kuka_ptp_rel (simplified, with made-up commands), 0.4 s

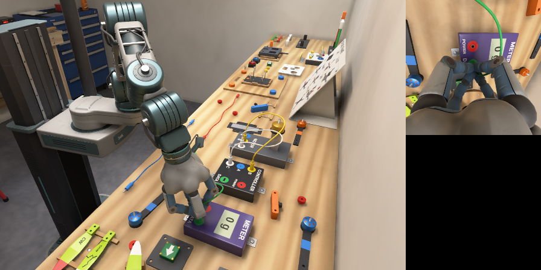R joints -6 59 29 93 -16 48 13, 552 -309 71, 24 -1 -97, 58 -80 15, 2, tips 0 -10 151, 12 0 153, 0 11 152, -5 0 149. Torso joints 577. Base. Camera 677 -719 570, -22 81 -55, 96 26 1

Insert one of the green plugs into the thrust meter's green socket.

PTP_REL {A1 -0.07, A2 -0.15, A3 0.91, A4 0.21, A5 0.40, A6 -1.06, A7 -0.27}
GRIP(0.0)
